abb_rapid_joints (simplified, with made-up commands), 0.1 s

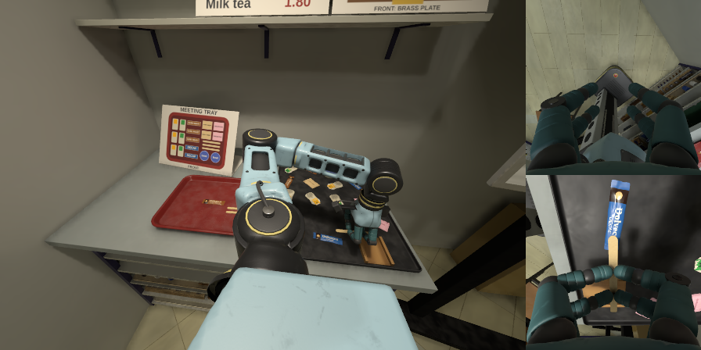R joints 89 73 95 125 93 87 71, -178 -440 849, -1 0 -100, 1 -100 0, 0, tips 19 -8 109, 19 8 109, -19 8 109, -19 -8 109. L joints 27 116 13 133 -44 101 0, 264 288 1070, 0 1 -100, 71 -70 0, 40, tips 19 28 131, 19 -28 131, -19 -28 131, -19 28 131. Torso joints 600. Base. Head -83 37. Camera 60 -87 1315, 10 -79 -60, -99 -12 0
T_ROB_R: MoveAbsJ [88.6,73.3,94.9,124.8,92.6,87.0,71.4], v10, fine, tool0;
T_ROB_R: g_MoveTo 0.4;
T_ROB_R: Set_thumb [18.6,-8.2,109.0];
T_ROB_R: Set_index [18.6,8.4,109.0];
T_ROB_R: Set_middle [-18.6,8.4,109.2];
T_ROB_R: Set_ring [-18.6,-8.2,109.1];
T_ROB_L: MoveAbsJ [26.8,116.4,13.0,132.9,-44.0,100.5,-0.5], v10, fine, tool0;
T_ROB_L: g_MoveTo 39.6;
T_ROB_L: Set_thumb [18.6,27.8,131.3];
T_ROB_L: Set_index [18.6,-28.0,130.9];
T_ROB_L: Set_middle [-18.6,-28.0,130.9];
T_ROB_L: Set_ring [-18.6,28.0,130.9];
Set_torso [600.3];
Set_base [0.0,0.0,0.0];
Set_head [-83.1,36.8];

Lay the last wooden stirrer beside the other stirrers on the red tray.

T_ROB_R: MoveAbsJ [87.7,56.0,95.9,132.5,93.7,88.0,81.0], v800, fine, tool0;
T_ROB_R: g_MoveTo 0.3;
T_ROB_R: Set_thumb [18.6,-7.0,107.5];
T_ROB_R: Set_index [18.6,4.8,107.1];
T_ROB_R: Set_middle [-18.6,5.4,107.0];
T_ROB_R: Set_ring [-18.6,-4.9,106.9];
T_ROB_L: MoveAbsJ [26.9,116.2,12.6,133.2,-44.2,100.4,-0.3], v20, fine, tool0;
T_ROB_L: g_MoveTo 39.8;
T_ROB_L: Set_thumb [18.6,28.0,131.3];
T_ROB_L: Set_index [18.6,-28.3,131.5];
T_ROB_L: Set_middle [-18.6,-28.2,131.5];
T_ROB_L: Set_ring [-18.6,28.2,131.5];
Set_torso [602.0];
Set_base [0.0,-0.1,0.0];
